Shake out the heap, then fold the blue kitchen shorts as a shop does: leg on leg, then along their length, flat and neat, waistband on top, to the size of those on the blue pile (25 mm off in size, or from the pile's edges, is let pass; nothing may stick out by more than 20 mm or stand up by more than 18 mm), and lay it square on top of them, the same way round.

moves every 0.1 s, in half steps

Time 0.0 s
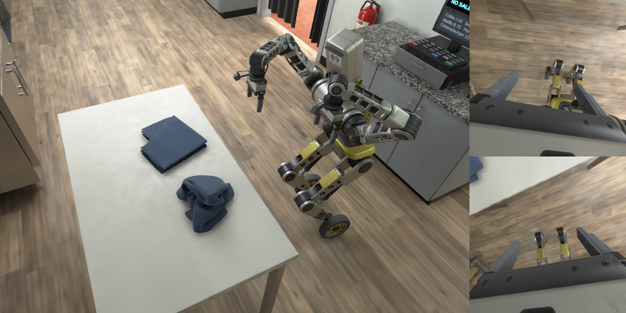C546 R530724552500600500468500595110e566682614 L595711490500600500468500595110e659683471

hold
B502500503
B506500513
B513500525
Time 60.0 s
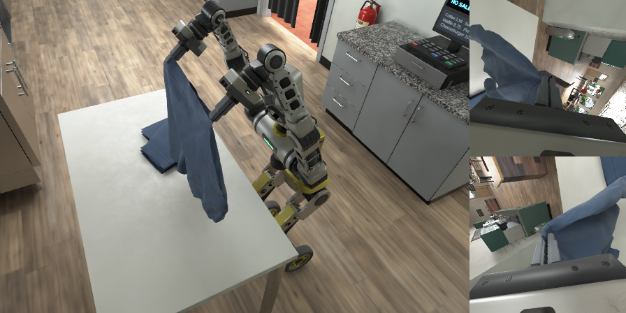C546 R450643496432564465558577528003e508669546 L491641422432565466442424471002e559670444

L497494497e484500527
R504500504 L504500499e516498470
R513512507 L511512503e542500431
R518522510 L518522507
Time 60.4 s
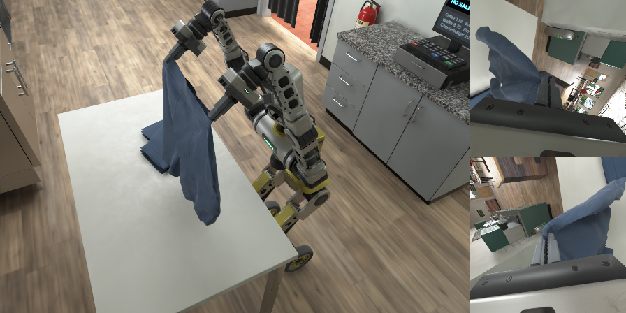C546 R450643496431564466557577528003e508668549 L491641422432564465443423471002e561670441

R521524510 L521524510
R521522510 L522524512
R518524510 L521526510
R518524510 L520524509
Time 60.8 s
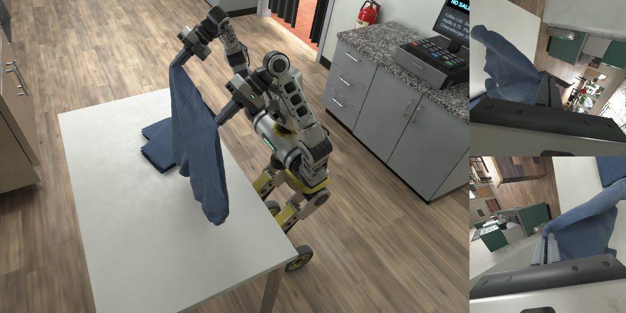C546 R454648498431564466557577528003e507668562 L495646424432564465443423471002e570672429

R520524509e490508535 L518524510
R520524509e486510531 L518524510
R518524510e487510530 L520524509
R518524510e488510528 L521524510
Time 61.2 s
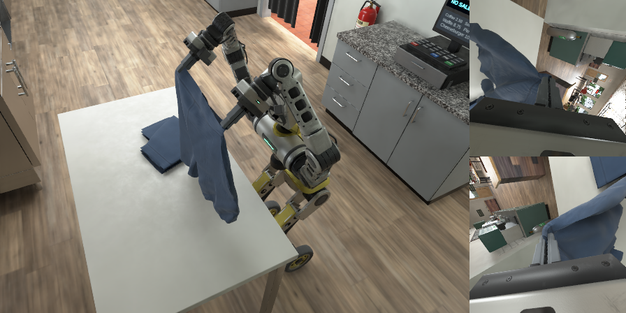C546 R458654500431564465557577528003e505670570 L499652426432564465443423471002e575674423

R518524510e487510527 L521524510
R518524510e487510524 L518524510
R513516507e490508515 L513516507
hold
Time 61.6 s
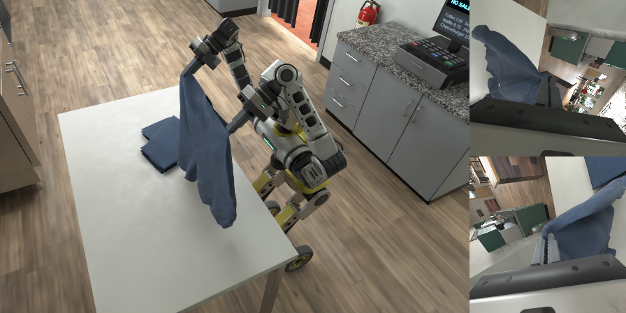C546 R462659502431564465557577528003e502672575 L503657428432564465443423471002e578676419

R496492499 L496492496
R487482493 L487482493
R482476490 L482478490
R480474491 L479476490
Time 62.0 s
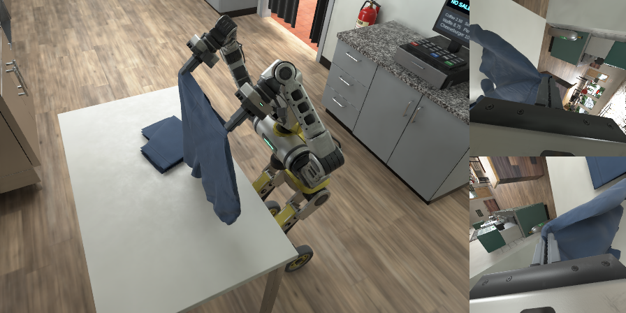C546 R460656501432564465558577528003e502671571 L501653427432564465443424471002e576675421

R480474491 L482474490
R482474490 L482474490
R482474490 L482474490
R482474493 L482474490
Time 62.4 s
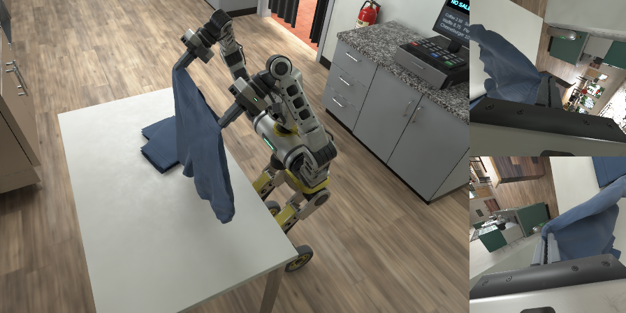C546 R456651499432564465558577528003e503670564 L497648425432565465443424471002e571672427

R482474493 L480474491
R482474490 L480476491
R482474490 L482476490
R480474491 L482474490
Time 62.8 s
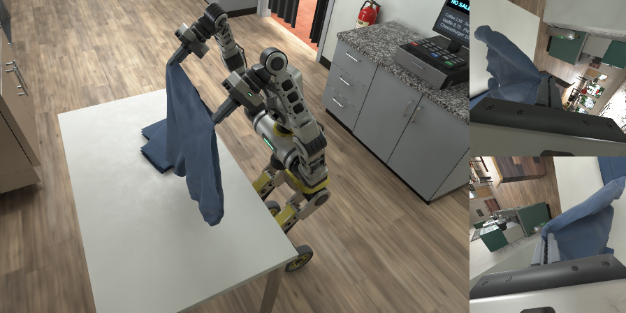C546 R451645497432564465558577528003e505669553 L492643423432565466443424471002e564670436

R480476491 L485476493
R487484496 L492486494
L500496497e493500513
R506502503 L506502500e523498461
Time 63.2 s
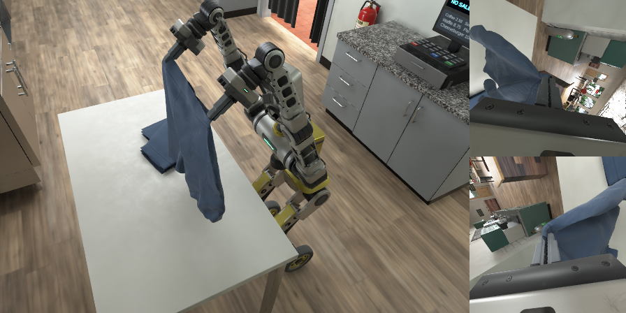C546 R449642495431564466557577528003e507670543 L490640422432564465443423471002e557670448

R514514506 L513514504e543502427
R518524510 L520522509e549506424
R520524512 L521524510e540508441
R520524512 L521524510e532510455
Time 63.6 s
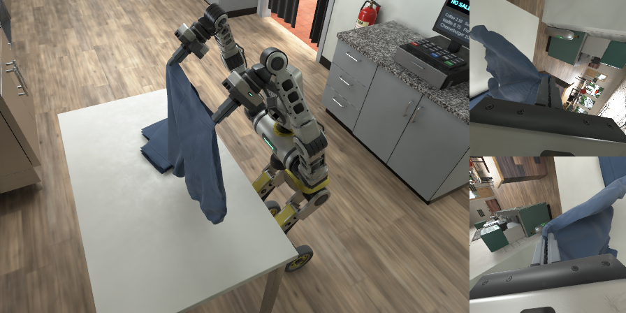C546 R452646497431564466557577528003e504669557 L493644423432564465443423471002e566671433

R520524509 L520526512e527510462
R521524510 L520526509e526510466
R521524510 L520524509e524510471
R518524510 L518524510e521510476
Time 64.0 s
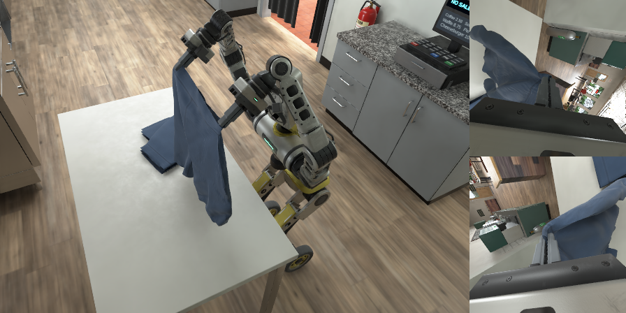C546 R457652499431564465557577528003e502670566 L497649425432564465443423471002e572673425

R518522510 L518524510
R518522510 L520524509
R520524509 L521524510
R520524509 L520522509
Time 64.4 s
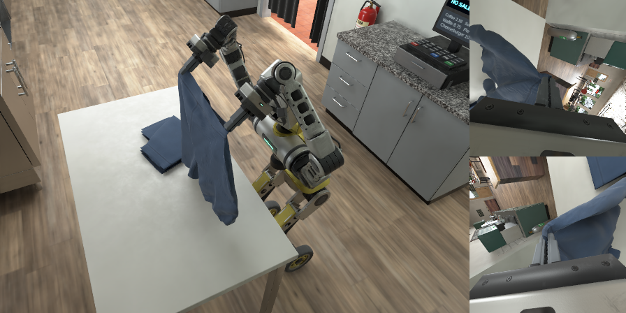C546 R461657501431564465557577528003e502672573 L502655427432564465443423471002e577675420

R511514506 L511514506
hold
R493490496 L493492496
R485480493 L486480491
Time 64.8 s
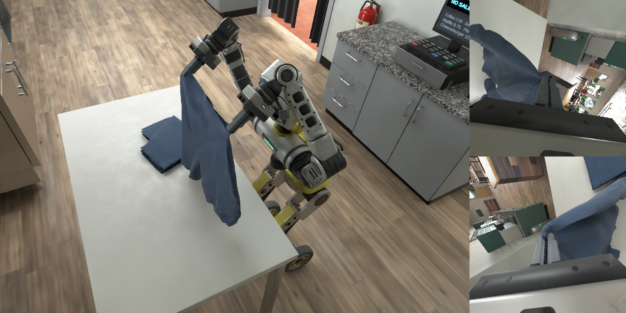C546 R462658502431564465558577528003e501672574 L503656428432564465443423471002e578676419

R480476491 L482474490
R480474491 L480474491
R480474491 L480474491
R482474490 L482474490
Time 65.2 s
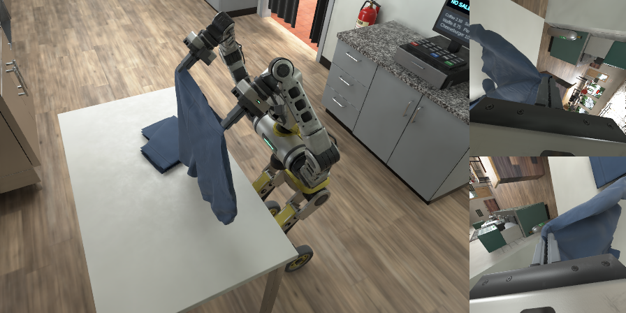C546 R457653500432564465558577528003e502671567 L498650426432565465443424470002e573673424

R480474491 L482476490
R482474493 L482476490
R480474491 L482474490
R482474490 L482474490
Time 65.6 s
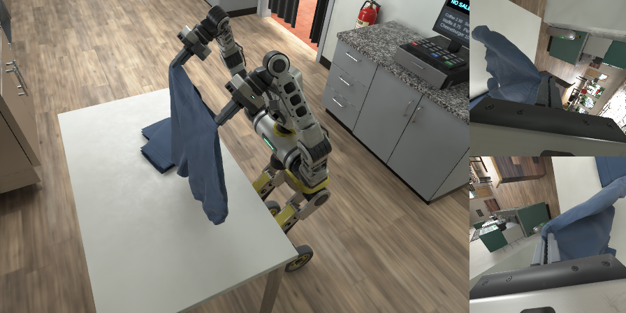C546 R453648498432564465558577528003e503670558 L494645424432565466443424471002e567671431

R482474490 L482474490
R480474491 L482474490
R482476493 L485478493
R490486496500500503500
